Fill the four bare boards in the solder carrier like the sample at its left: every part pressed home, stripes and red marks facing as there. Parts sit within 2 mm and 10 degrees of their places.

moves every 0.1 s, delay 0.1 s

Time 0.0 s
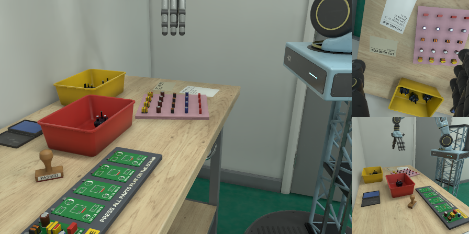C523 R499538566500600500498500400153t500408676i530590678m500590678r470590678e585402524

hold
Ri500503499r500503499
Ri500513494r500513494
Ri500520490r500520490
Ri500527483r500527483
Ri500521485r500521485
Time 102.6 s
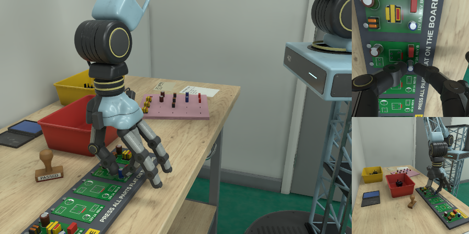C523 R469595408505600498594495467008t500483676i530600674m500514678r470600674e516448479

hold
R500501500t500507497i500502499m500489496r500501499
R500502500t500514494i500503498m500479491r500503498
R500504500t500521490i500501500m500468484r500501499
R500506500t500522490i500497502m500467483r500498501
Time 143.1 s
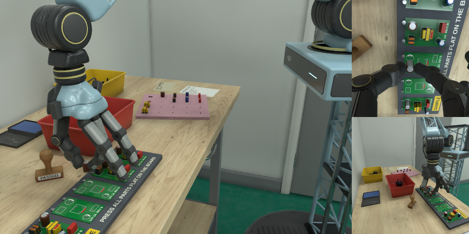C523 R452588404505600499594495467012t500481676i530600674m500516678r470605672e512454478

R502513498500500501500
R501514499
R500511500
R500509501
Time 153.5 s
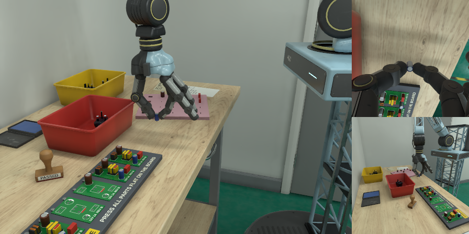C523 R486584461505600499598495480008t500483676i530600673m500513678r470611668e537427514

R484500451499503500500
R484501451499503501500
R484500451500503501500
R484499450500503500500
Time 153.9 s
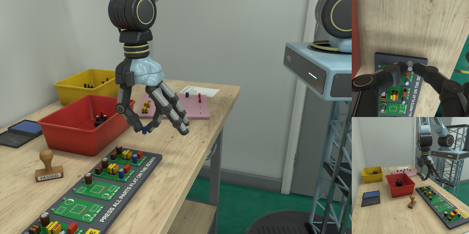C523 R479584440505600499597495476008t500483676i530600673m500513678r470611668e529432502

R484499450500503500500
R484501450499503501500
R484503450499503501500e484520472
R484505453
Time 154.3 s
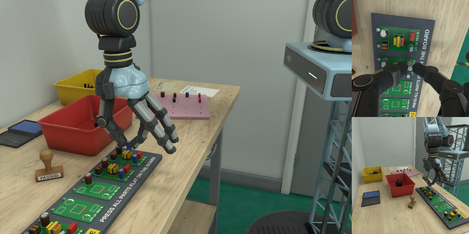C523 R472584417505600499596495472008t500483676i530600673m500513678r470611668e522439488

R485506455500502501500
R488507461500503501500
R491507469
R493505481499501501500
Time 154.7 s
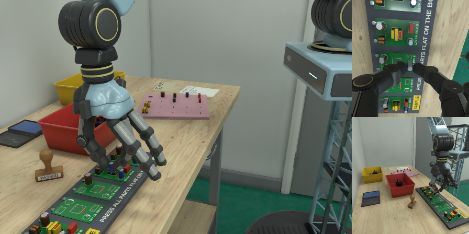C523 R466586398505600499595495468008t500483676i530600673m500513678r470611668e516448475

R496503489
R499501495
hold
hold
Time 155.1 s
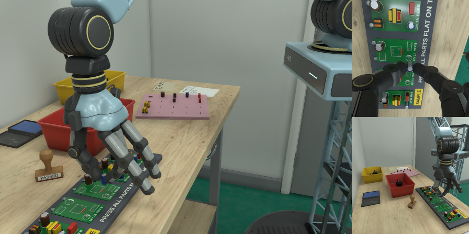C523 R464588392505600499594495467008t500483676i530600673m500513678r470611668e514452471

hold
hold
R500506499
R500512499500501501500
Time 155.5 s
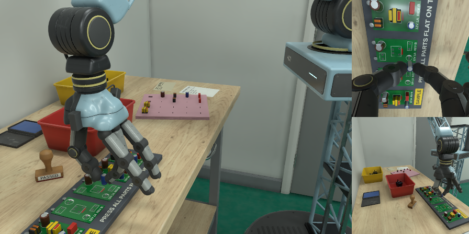C523 R464588392504600498594495467008t500483676i530600673m500513678r470611668e514452471

R500513500
R501511500
R501509500
R500508500
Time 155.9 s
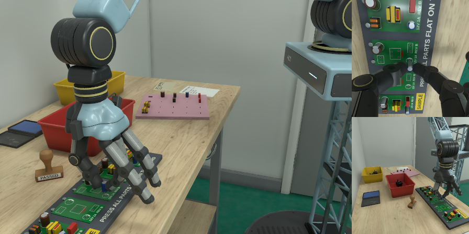C523 R464593392504600499594496466008t500483676i530600673m500513678r470611668e513454469

hold
hold
hold
R500500500
